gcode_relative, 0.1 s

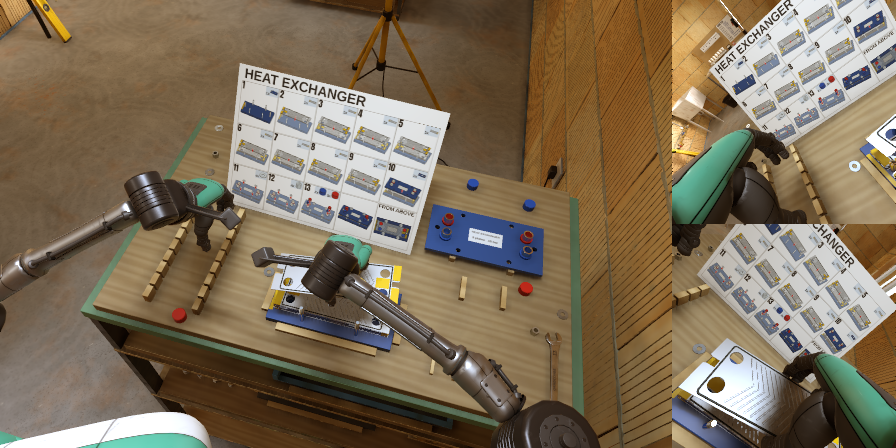R 519 -75 138, -2 -5 -100, 100 5 -2, 67, tips 15 6 124, 24 89 125, 6 86 125, -10 41 59, -22 41 53. L 539 154 178, 0 0 -100, -100 0 0, 64, tips 15 -7 124, 24 -86 125, 7 -86 125, -10 -40 66, -21 -39 60. Base. Camera 85 -162 907, 58 13 -81, 26 -97 4

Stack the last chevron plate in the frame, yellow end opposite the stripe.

T1 G91 G1 X0.2 Y-0.1 Z-6.6 A0.1 B-0.2 C-0.7 S51.6
T1 M100 (thumb) 1.4 -0.2 -0.6
T2 G91 G1 X0.0 Y0.0 Z0.0 A0.0 B0.0 C0.0 S64.5
